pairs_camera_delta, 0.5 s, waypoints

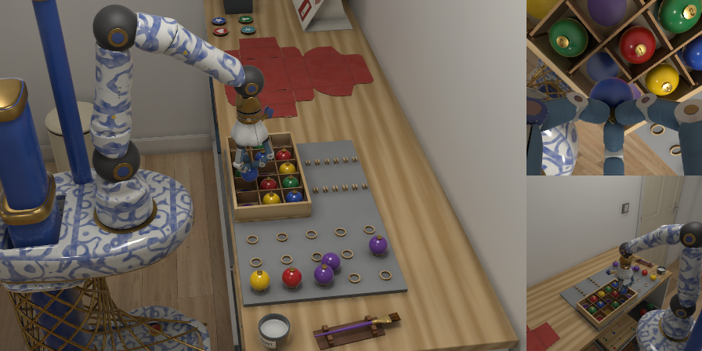R -34 -22 1724, 0 78 62, 47 55 -69, 6, tips 0 -13 132, 9 5 133, -9 5 133. Base. Camera 1191, 0 -78 -63

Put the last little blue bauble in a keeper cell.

position x=-9 y=-4 z=+14 rotation rx=+0.4 ry=-0.2 rz=+0.2 grip=-6 thumb thumb_x=+0 thumb_y=+5 thumb_z=-3 index index_x=-7 index_y=-4 index_z=-5 middle middle_x=+7 middle_y=-4 middle_z=-5 | base forward=+0 left=+0 turn_left=+0.0
